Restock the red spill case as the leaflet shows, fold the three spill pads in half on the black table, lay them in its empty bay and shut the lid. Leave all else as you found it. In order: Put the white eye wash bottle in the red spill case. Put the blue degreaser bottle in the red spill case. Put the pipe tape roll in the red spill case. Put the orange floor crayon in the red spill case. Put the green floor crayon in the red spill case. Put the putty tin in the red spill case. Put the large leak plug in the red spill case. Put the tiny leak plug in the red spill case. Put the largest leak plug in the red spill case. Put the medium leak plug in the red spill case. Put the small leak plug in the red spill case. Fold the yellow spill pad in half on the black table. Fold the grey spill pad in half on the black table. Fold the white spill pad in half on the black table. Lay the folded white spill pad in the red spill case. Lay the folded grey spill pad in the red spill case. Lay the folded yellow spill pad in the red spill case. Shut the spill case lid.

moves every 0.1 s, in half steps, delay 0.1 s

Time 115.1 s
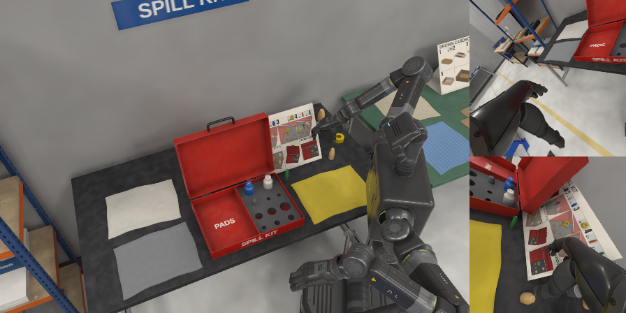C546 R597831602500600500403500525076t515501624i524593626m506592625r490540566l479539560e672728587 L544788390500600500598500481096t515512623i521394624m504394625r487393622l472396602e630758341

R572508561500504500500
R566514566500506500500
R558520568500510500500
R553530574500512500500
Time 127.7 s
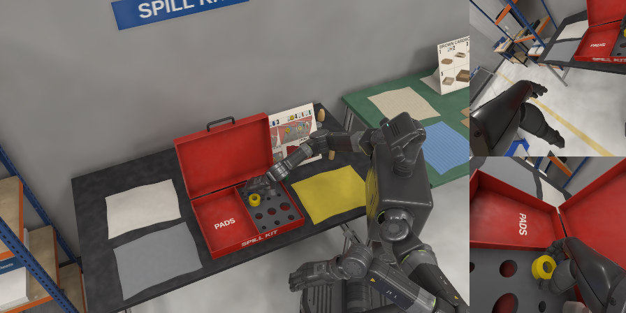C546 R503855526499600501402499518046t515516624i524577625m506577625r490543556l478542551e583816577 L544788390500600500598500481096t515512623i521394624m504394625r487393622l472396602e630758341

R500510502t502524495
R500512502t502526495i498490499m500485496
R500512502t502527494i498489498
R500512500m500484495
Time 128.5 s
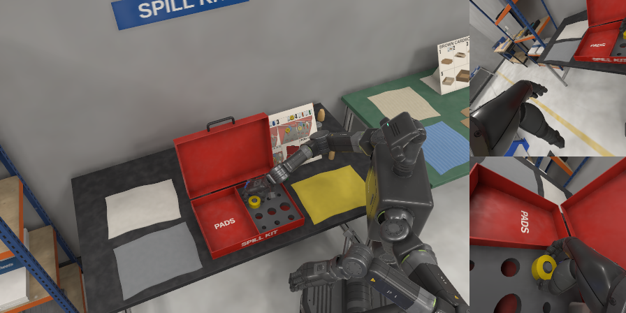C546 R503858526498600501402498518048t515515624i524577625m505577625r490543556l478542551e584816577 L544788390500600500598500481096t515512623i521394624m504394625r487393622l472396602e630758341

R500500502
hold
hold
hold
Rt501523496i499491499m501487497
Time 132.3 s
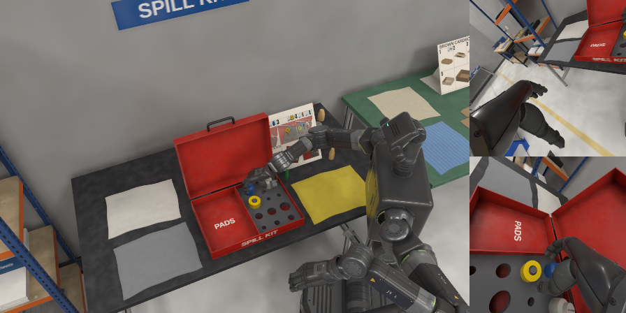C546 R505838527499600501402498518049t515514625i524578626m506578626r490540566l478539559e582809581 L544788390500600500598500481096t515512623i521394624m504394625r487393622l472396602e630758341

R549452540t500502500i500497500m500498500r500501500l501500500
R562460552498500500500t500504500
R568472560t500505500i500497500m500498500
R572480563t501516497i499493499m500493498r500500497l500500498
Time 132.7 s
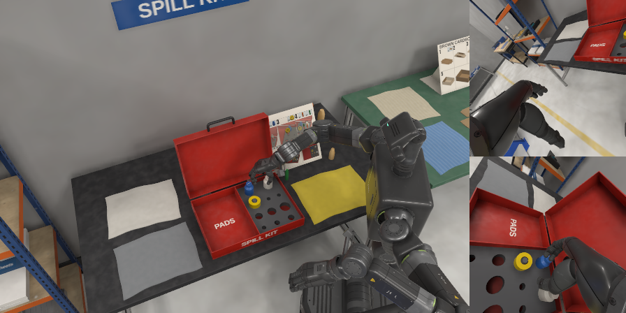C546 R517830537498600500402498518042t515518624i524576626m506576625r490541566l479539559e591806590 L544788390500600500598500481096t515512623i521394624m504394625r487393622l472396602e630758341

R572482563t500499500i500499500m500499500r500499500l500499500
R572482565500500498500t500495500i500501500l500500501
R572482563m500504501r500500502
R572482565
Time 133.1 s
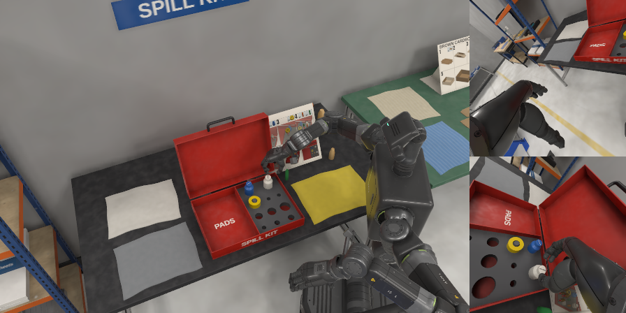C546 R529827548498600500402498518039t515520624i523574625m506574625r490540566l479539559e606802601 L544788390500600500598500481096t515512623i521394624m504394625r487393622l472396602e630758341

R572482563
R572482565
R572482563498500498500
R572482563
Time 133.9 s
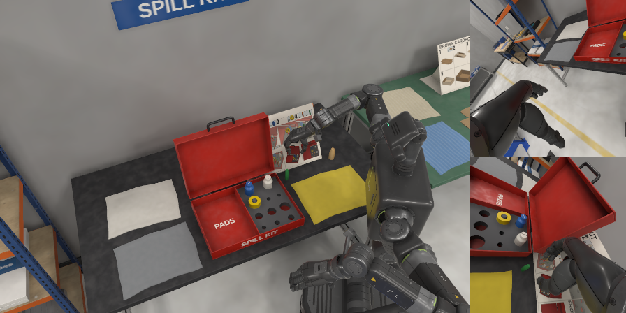C546 R558820574499600500402499518042t515518624i523575625m506576625r490540566l479539560e650770610 L544788390500600500598500481096t515512623i521394624m504394625r487393622l472396602e630758341

R570488568498508498500
R568490566498508500500
R568490568500508500500
R568490568500508500500
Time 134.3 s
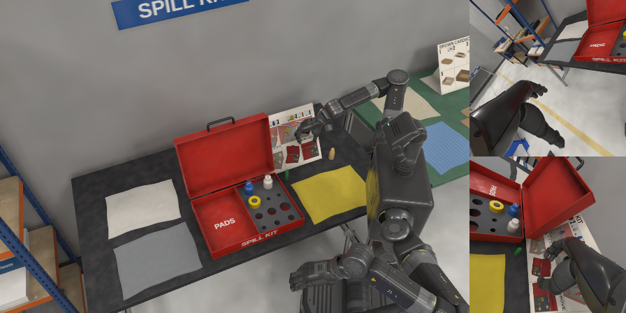C546 R570818585499600499403499522042t515518624i523575625m506576625r490540566l479539560e670752601 L544788390500600500598500481096t515512623i521394624m504394625r487393622l472396602e630758341

R570490568500508498500
R570490566500508498500
R570490568500508500500e560474440
R570490568500508500500e558490446
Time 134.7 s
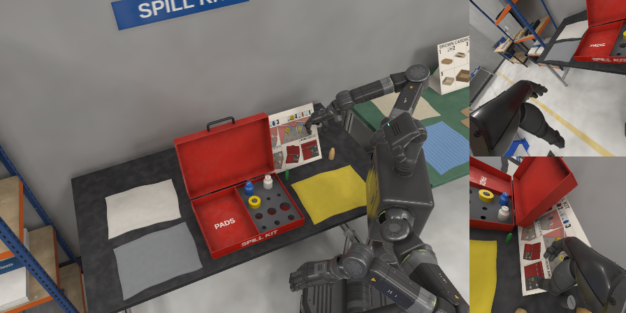C546 R586816599499600500404500528042t515518624i523575625m506576625r490540566l479539560e683742589 L544788390500600500598500481096t515512623i521394624m504394625r487393622l472396602e630758341

R568492568500508500500e552502452
R566492568500508498500e547510460
R565494570500510498500
R555498574500514498500
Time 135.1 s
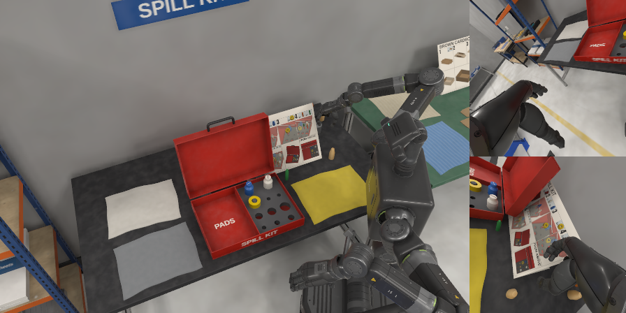C546 R597814611499600499406499533042t515518624i523575625m506576625r490540566l479539560e692744581 L544788390500600500598500481096t515512623i521394624m504394625r487393622l472396602e630758341

R547502580500518498500
R535508587500524498500
R527512589500528500500
R521514593500530500500
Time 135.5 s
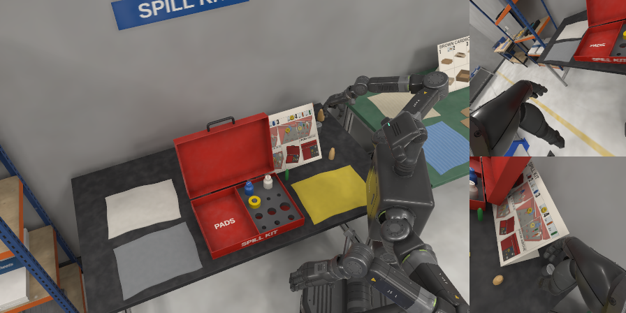C546 R606816629499600499412500547042t515518624i523575625m506576625r490540566l479539560e692746582 L544788390500600500598500481096t515512623i521394624m504394625r487393622l472396602e629758341

R521514595502530500500
R521514595502530498500
R519516591502530498500
R511518592500530498500
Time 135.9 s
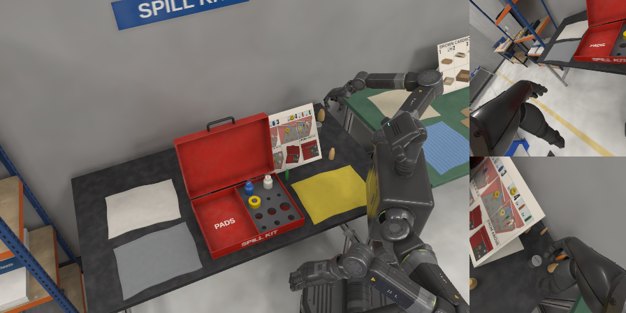C546 R610819647499600499423500563042t515518624i523575625m506576625r490540566l479539560e688747587 L544788390500600500598500481096t515512623i521394624m504394625r487393622l472396602e630758341

R501520590500530500500
R485524589502530500500
R475528587502528500500
R465532585502526498500
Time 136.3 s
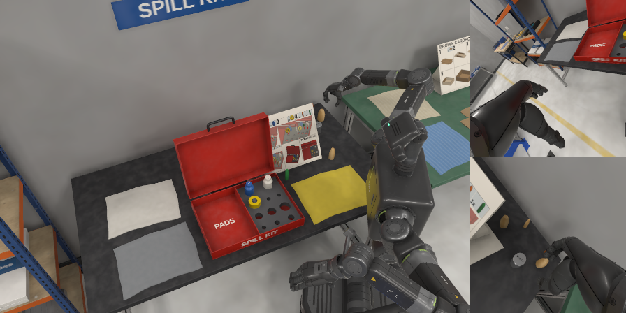C546 R609823664499600499436500577042t515518624i523575625m506576625r490540566l479539560e678750595 L544788390500600500598500481096t515512623i521394624m504394625r487393622l472396602e630758341

R461532585502526500500
R459534582502528500500
R459532582502528500500
R459532584502528500500
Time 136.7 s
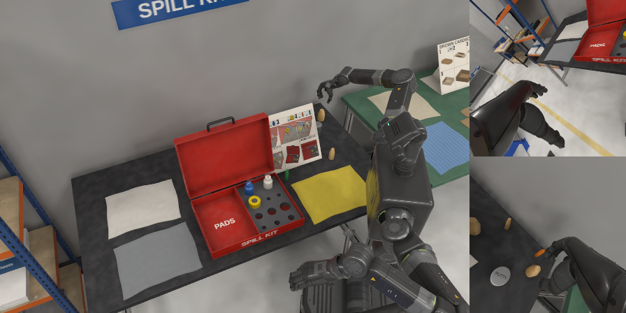C546 R603829678499600499449501586042t515518624i523575625m506576625r490540566l479539560e665758605 L544788390500600500598500481096t515512623i521394624m504394625r487393622l472396602e630758341

R459530584502526500500
R465528573502524500500
R468524561502520498500
R476516545502516498500
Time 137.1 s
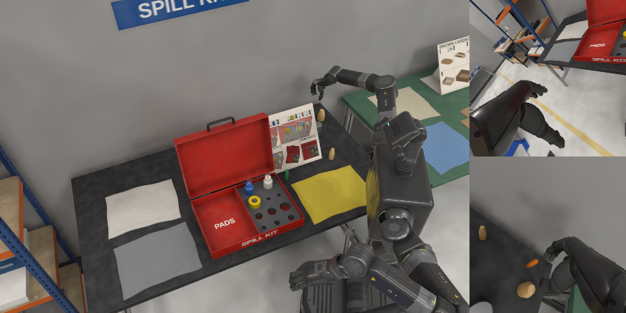C546 R595836694499600499465501594042t515518624i523575625m506576625r490540566l479539560e650772610 L544788391500600500598500481096t515512623i521394624m504394625r487393622l472396602e630758341

R481510533502510500500
R489504516502506500500
hold
hold
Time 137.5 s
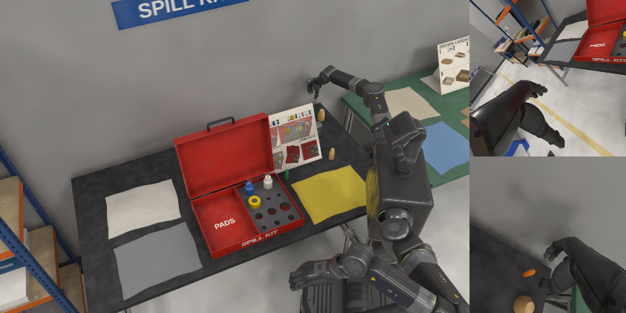C546 R593838698499600499470501595042t515518624i523575625m506576625r490540566l479539560e644778611 L544788390500600500598500481096t515512623i521394624m504394625r487393622l472396602e630758341

hold
hold
hold
R494498496
hold
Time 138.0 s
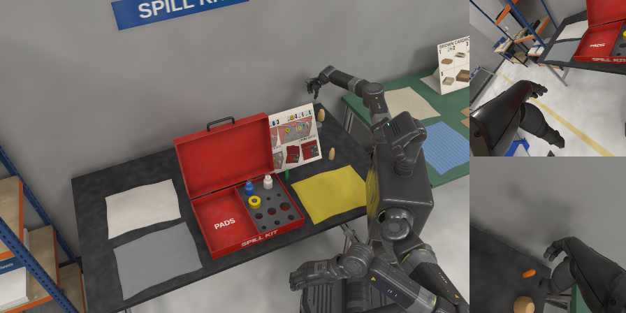C546 R593838698500600500470500595042t515518624i523575625m506576625r490540566l479539560e644778611 L544788390500600500598500481096t515512623i521394624m504394625r487393622l472396602e630758341

hold
hold
R498502498t500502500i500498500m500498500
R498508498t500504500i500499500l500500499
R500518498t501512499i500495500m500495499r500500498l500500498
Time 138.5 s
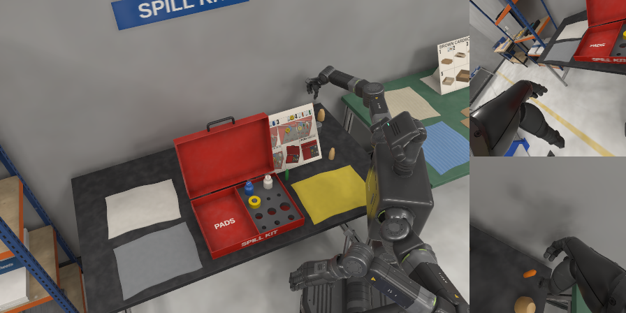C546 R593838698499600500470500595040t515520624i523574625m506574625r490540566l479539560e644778611 L544788390500600500598500481096t515512623i521394624m504394625r487393622l472396602e630758341

R500524498t500501500i500499500m500499500r499500500l500499500
R500532498t500509499i500495499m500495499r500500498l500500499
R498536498t499496501i500501500m500500501r500500501l500500501
R498540498
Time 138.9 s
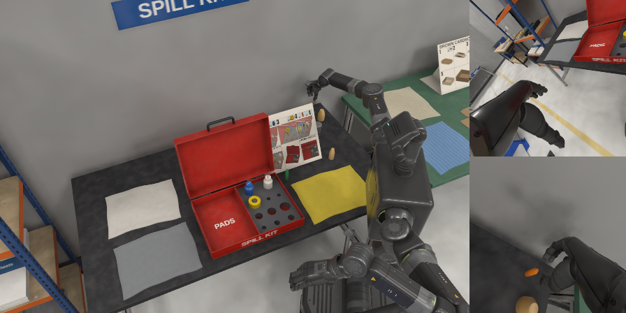C546 R593843698500600499470500595030t515526624i523570625m506571625r490540565l479539559e643780611 L544788390500600500598500481096t515512623i521394624m504394625r487393622l472396602e630758341

R498542500
R498542500t500497500m500501500
R498540498
R498536498
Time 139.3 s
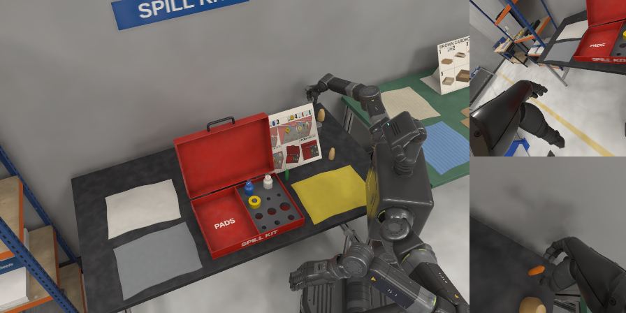C546 R593852698500600499470500595035t515522624i523572625m506572625r490540566l478539560e641783611 L544788390500600500598500481096t515512623i521394624m504394625r487393622l472396602e630758341

R498530498
R498522498
R498514498
R498506500
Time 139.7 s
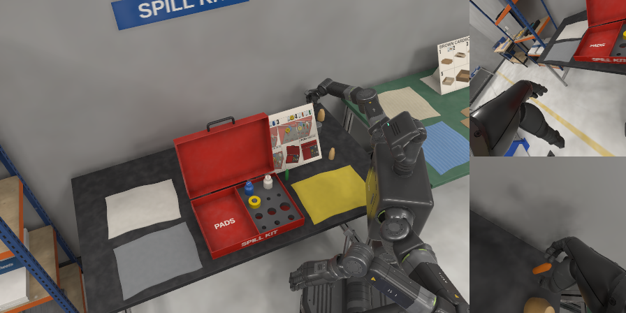C546 R593858698499600499470500595036t515521624i523572625m506572625r490540566l478539560e639786611 L544788390500600500598500481096t515512623i521394624m504394625r487393622l472396602e630758341

hold
hold
R498498498
hold
R498498498502500498500t500505500i500496500m500495500
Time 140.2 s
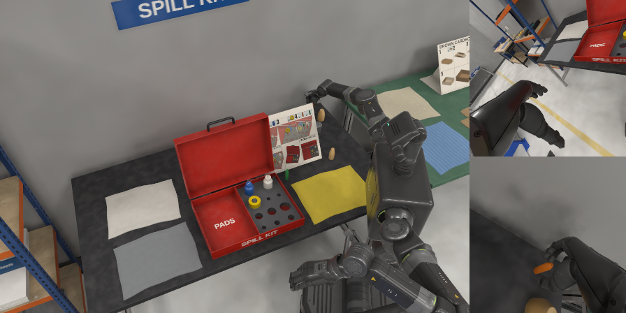C546 R593858698500600500470500595036t515521624i523572625m506572625r490540566l478539560e639786611 L544788390500600500598500481096t515512623i521394624m504394625r487393622l472396602e630758341

hold
Rt500505500i500496500m500495500
R498498498t500504500i500496500m500495500
Rt500504500i500496500m500495500
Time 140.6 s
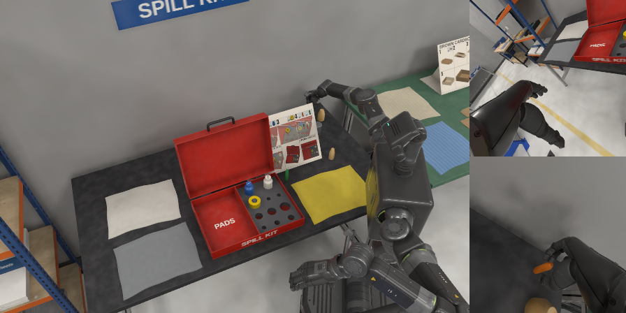C546 R593858698500600500470500595024t515527624i523567625m506565625r490540566l478539560e639786611 L544788390500600500598500481096t515512623i521394624m504394625r487393622l472396602e630758341

Rt500504500i500496500m500495500
Rt500504500i500495500m500495500
Rt500504500i500496500m500495500
Rt500504500i500495500m500495500
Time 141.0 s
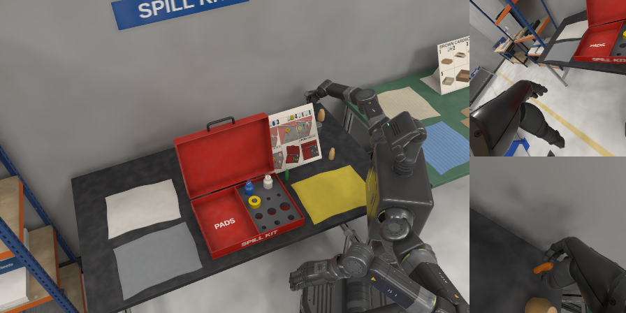C546 R593858698500600500470500595015t515531624i523562625m506560626r490540566l478539560e639786611 L544788390500600500598500481096t515512623i521394624m504394625r487393622l472396602e630758341

Rt500504500i500495500m500494500
Rt500499500i500495500m500500499
Ri500495500
Rt500503499i500499500m500497499
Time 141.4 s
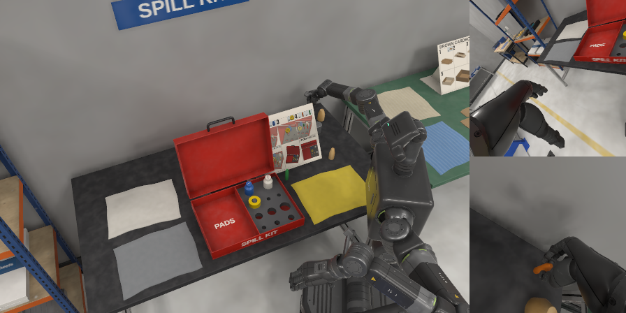C546 R593858698500600500470500595013t515530625i524557626m506559625r490540566l478539560e639786611 L544788390500600500598500481096t515512623i521394624m504394625r487393622l472396602e630758341

Rt500509498i500499499m500495499r500500499l500500499
R498486500t501511498i499499499m500494499r500500497l501500497
R498472498i499497498
R498452500m499494498r500500497
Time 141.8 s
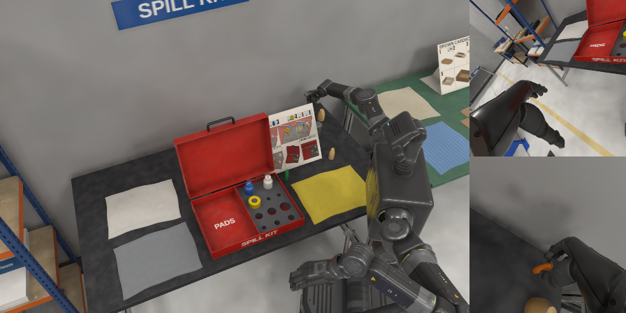C546 R593856698500600500470500595010t516533625i523558625m507558626r490540563l479539557e640785611 L544788390500600500598500481096t515512623i521394624m504394625r487393622l472396602e630758341

R498438498t500509497i499496498m499493497r500500497l501500498
R498422498l500500498
R500412494r500500497l500500498
R503412484500498500500t500510497i500496499r500500497l500500498
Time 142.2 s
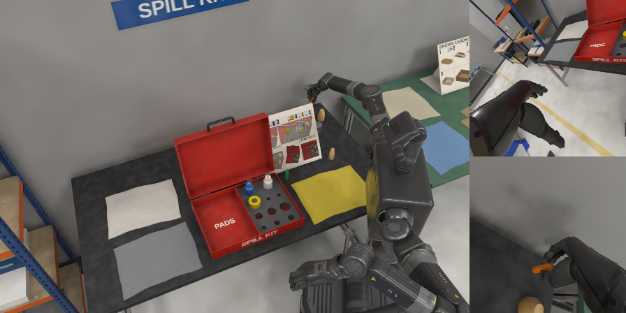C546 R593843698500600501470500595010t516533624i523558625m506557626r490540561l479539555e644779611 L544788390500600500598500481096t515512623i521394624m504394625r487393622l472396602e630758341

R509418470500494500500l500501498
R518432451500486500500r500501497l500501498
R524444437500480500500t500511497i499495499m500493497l500501498e573424477
R529454425498476500500t500512497e577426469
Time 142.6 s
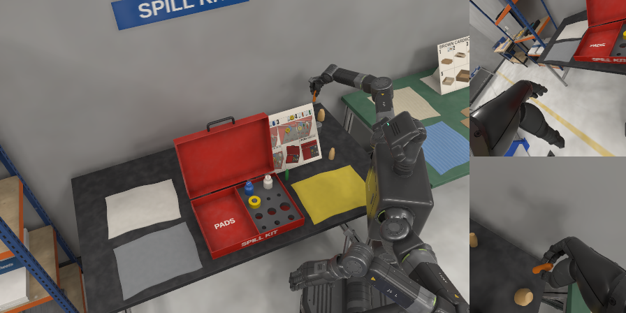C546 R597830690500600501463499593009t516533624i524557625m506557626r490541558l479540552e656766609 L544788390500600500598500481096t515512623i521394624m504394625r487393622l472396602e630758341

R531458417498476500500r499501499l500501499
R533460415498476500500m500492496l500501499
R533462415498476500500
R531462415498476500500r500502499
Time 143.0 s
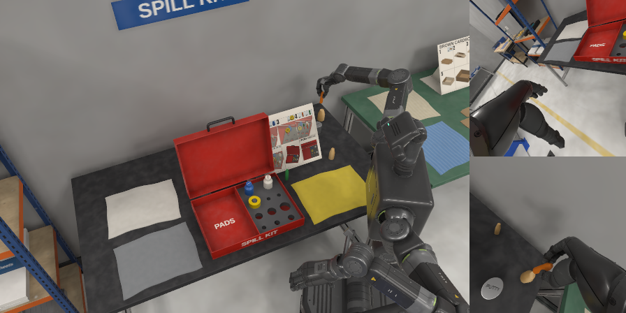C546 R604821673500600501447499585009t516533625i524557625m507557626r490541557l478541551e670753601 L544788390500600500598500481096t515512623i521394624m504394625r487393622l472396602e630758341

R529462415498476500500
R521466413498474500500
R513470409498472500500
R501478408498470500500
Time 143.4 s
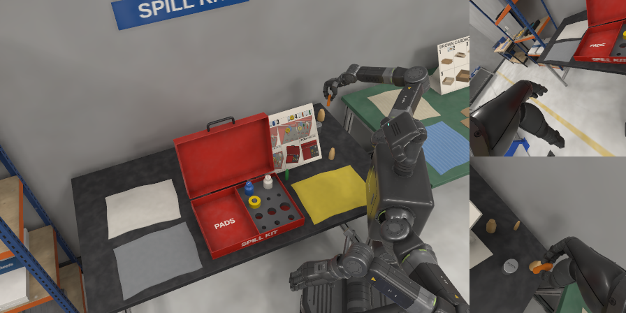C546 R609816658500600501436499576009t516533625i524557625m507557626r490543556l478542551e682746592 L544788390500600500598500481096t515512623i521394624m504394625r487393622l472396602e630758341

R491482406498468500500
R485486404498466500500
R481488403498466500500
R483490403498468500500
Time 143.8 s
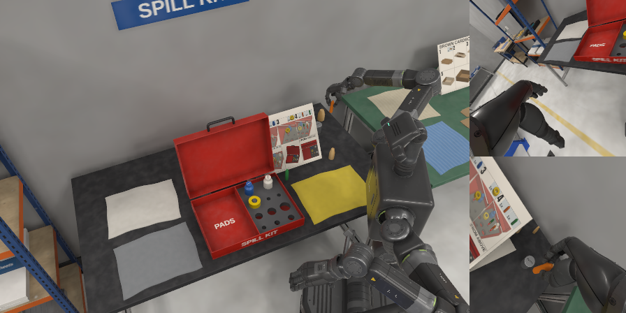C546 R607813640500600501421500561009t516533625i524557625m507557626r490543556l478542551e689745585 L544788390500600500598500481096t515512623i521394624m504394625r487393622l472396602e629758341

R481488403500468500500
R481488407500468500500
R477490407498468500500
R469496411498472500500
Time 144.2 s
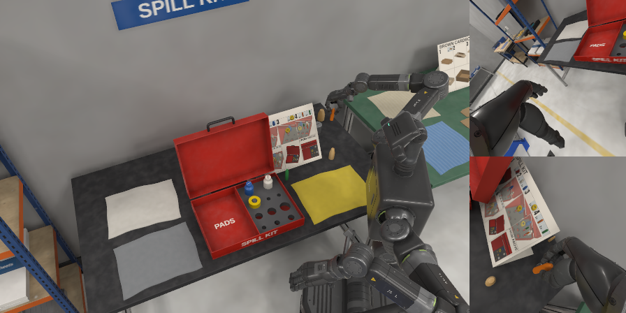C546 R604811620500600501409500541009t516533625i524557625m507557626r490543556l478542551e694745579 L544788390500600500598500481096t515512623i521394624m504394625r487393622l472396602e629758341

R459502417498478498500
R447508424498486498500
R437512426498490498500
R431516428498494498500
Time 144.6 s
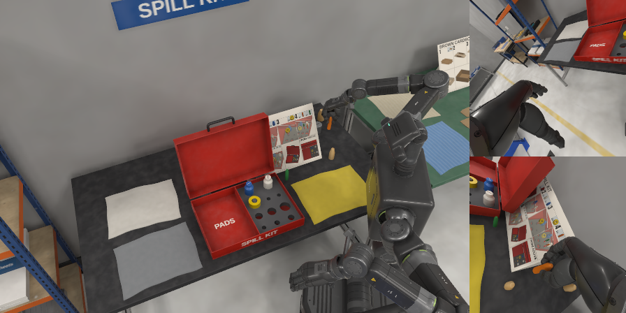C546 R594813605501600500405501532009t516533625i524557625m507557626r490543556l478542551e691743582 L544788390500600500598500481096t515512623i521394624m504394625r487393622l472396602e629758341

R429516430498494498500
R432516432498494500500
R432516432498494500500e444524556
R432518432498494498500e438540564
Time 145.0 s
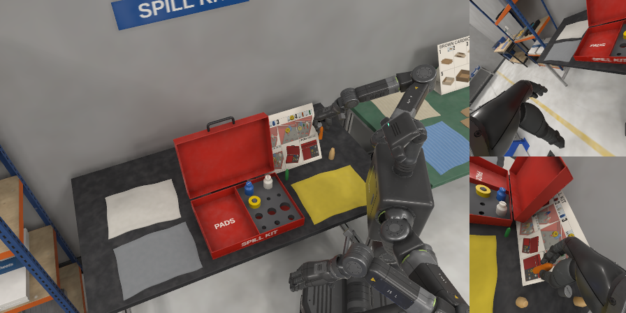C546 R584816593502600499404502529009t516533625i524557625m507557626r490543556l478542551e680743591 L544788390500600500598500481096t515512623i521394624m504394625r487393622l472396602e630758341

R430518432498494498500
R430518432500494498500
R429516430500494500500
R429516430500494500500
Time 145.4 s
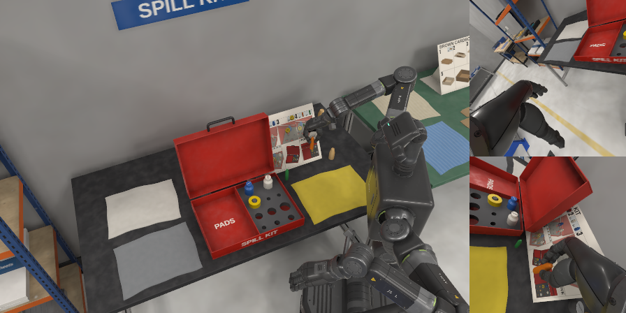C546 R571819580503600499403504525009t516533625i524557625m507557626r490543556l478542551e664755604 L544788390500600500598500481096t515512623i521394624m504394625r487393622l472396602e630758341

R429516430498494498500
R431518430498494498500
R432520432
R432520432
